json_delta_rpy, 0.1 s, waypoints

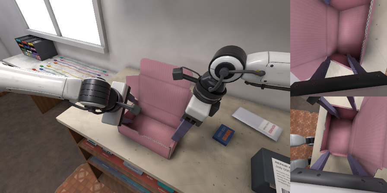R 459 -29 88, 7 21 -97, 96 -27 1, 75. L 519 164 65, 59 -10 -80, -80 4 -60, 71. Base. Camera 148 19 472, 74 18 -64, 23 -97 0

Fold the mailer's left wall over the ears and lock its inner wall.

{"right": {"position": {"x": -1.3, "y": -2.4, "z": -16.7}, "rotation": {"roll": -1.4, "pitch": 0.2, "yaw": -0.4}}, "left": {"position": {"x": 3.3, "y": 4.0, "z": -7.6}, "rotation": {"roll": 0.9, "pitch": 1.4, "yaw": 0.7}}, "base": {"forward": -0.3, "left": 0.1, "turn_left": 0.0}}
